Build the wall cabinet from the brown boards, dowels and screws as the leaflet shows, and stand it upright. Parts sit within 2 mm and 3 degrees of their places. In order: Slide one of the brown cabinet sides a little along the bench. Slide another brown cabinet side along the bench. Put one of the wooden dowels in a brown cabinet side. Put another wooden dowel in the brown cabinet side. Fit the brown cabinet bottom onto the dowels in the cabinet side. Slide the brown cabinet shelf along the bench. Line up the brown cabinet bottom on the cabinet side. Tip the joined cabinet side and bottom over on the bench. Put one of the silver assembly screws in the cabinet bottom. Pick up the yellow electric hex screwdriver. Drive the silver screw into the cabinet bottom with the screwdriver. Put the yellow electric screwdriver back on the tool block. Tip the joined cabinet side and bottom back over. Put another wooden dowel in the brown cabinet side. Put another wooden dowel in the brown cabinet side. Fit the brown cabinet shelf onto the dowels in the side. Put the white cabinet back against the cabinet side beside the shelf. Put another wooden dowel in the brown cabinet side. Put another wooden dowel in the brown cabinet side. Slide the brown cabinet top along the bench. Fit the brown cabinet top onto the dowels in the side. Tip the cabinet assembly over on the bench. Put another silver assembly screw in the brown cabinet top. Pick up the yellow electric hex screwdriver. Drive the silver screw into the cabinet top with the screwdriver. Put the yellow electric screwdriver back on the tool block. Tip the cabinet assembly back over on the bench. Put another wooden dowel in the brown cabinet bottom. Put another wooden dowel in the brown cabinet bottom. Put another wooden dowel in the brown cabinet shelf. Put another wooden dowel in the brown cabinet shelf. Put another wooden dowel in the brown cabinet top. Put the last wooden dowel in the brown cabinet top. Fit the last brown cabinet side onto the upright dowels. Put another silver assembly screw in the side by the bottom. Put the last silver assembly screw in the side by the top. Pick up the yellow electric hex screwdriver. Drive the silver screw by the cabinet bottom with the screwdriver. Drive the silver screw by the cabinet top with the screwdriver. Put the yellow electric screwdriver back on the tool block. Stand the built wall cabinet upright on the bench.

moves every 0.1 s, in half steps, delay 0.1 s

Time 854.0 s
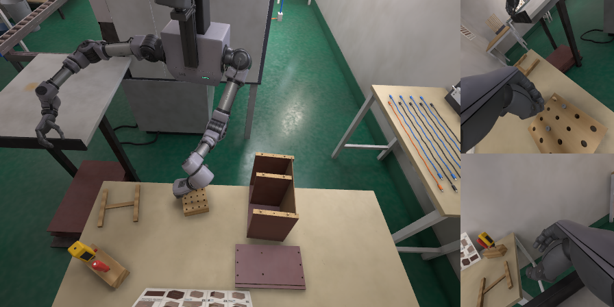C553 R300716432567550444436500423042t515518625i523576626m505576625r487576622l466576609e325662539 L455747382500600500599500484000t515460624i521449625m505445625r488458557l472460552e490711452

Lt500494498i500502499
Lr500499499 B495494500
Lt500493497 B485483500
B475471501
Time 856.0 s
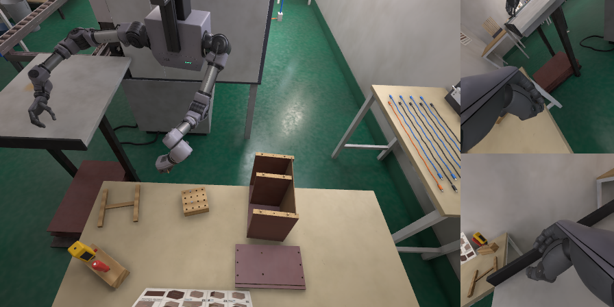C553 R275716464567550445436500423042t515518625i523576626m505576625r487576622l466576609e300662572 L430747414500600500599500485000t515460624i521450624m505445625r488457556l472460551e466711484

L573458472501486498500
L582452467501482498500
L585448467503480500500
L588448470503480500500
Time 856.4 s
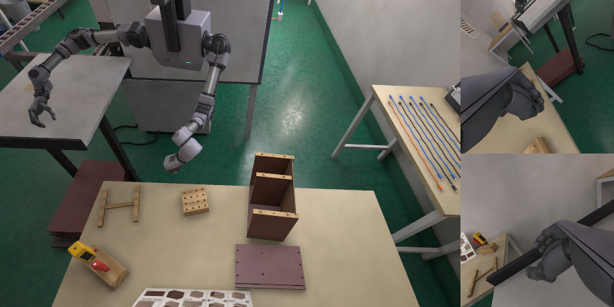C553 R275716464567550445436500423042t515518625i523576626m505576625r487576622l466576609e300662572 L446738408501600500600499496000t515460624i521450624m505445625r488457555l472460551e478711479

L590448471501482498500
L590450474500482500500
L590448476500482500500
L590448479500482500500
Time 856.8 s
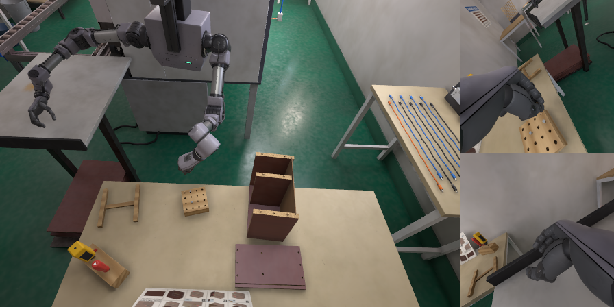C553 R275716464567550445436500423042t515518625i523576626m505576625r487576622l466576609e300662572 L465727402501600501599499510000t515460624i521450624m505445625r488457555l472460551e493708474

L593448479500480500500i500501500m500507496
L594452482500480500500
L592452486500482500500
L593450489500482500500
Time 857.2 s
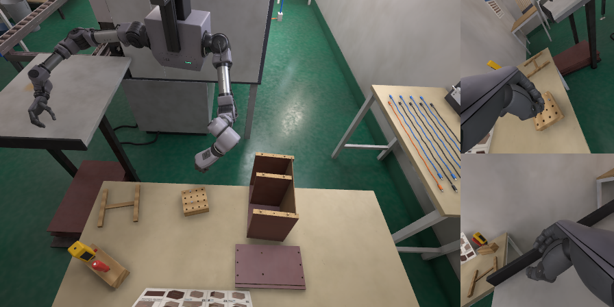C553 R275716464567550445436500423042t515518625i523576626m505576625r487576622l466576609e300662572 L484716398501600501597499524000t515460624i521450625m505445625r488457555l472460551e510702471

L595450493500480500500
L595454496500480500500
L597454500500480500500
L596454504500480500500
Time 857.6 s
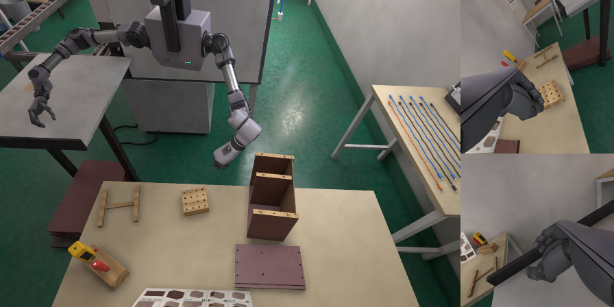C553 R275716464567550445436500423042t515518625i523576626m505576625r487576622l466576609e300662572 L505705396500600501593499538000t515460624i521450625m505445625r488457555l472460551e526695472

L596454510498480499500
L595456514498480499500
L590458521500480500500
L590456526499480502500
